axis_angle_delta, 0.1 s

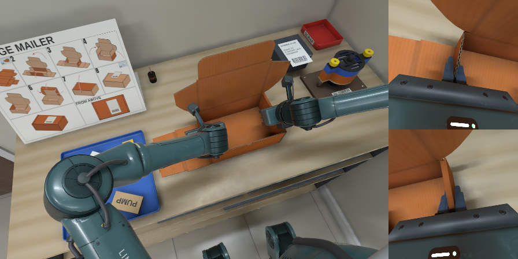R 518 -141 31, 55 1 -84, 1 -100 0, 9. L 525 84 21, 57 0 -82, 0 -100 0, 2. Base. Camera 196 174 678, 46 -10 -88, -29 -96 -5

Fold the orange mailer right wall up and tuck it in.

right position: 0.3 -0.3 -2.0; rotation: 0.17 -0.88 0.44 0.3; gripper: 0.8
left position: 0.0 0.2 -1.0; rotation: 0.09 -1.00 -0.02 2.0; gripper: 0.0
base: 0.0 0.0 0.0
